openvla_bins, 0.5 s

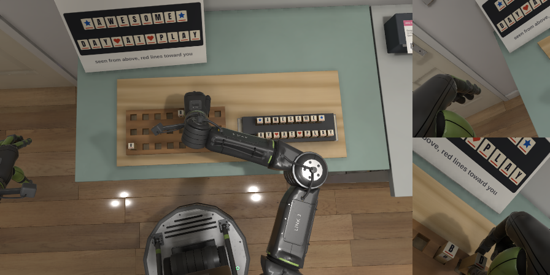R -42 -84 1011, 1 15 99, -4 -99 15, 5, tips 15 32 124, 16 60 125, 7 43 73, -10 40 64, -21 39 58. L -456 66 819, 1 15 99, 20 97 -15, 96, tips 15 12 123, 21 -106 124, 4 -106 125, -13 -107 122, -28 -104 102. Base. Camera 1060, -1 -15 -99

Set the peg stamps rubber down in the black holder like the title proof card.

182 143 83 128 128 128 0 128 130 128 128 126 128 128 128 125 128 128 125 128 129 126 128 128 128 128 128 128 255 128 128 128 128 128 128 128 128 128 128 128 128 128 128 128 128 128 128
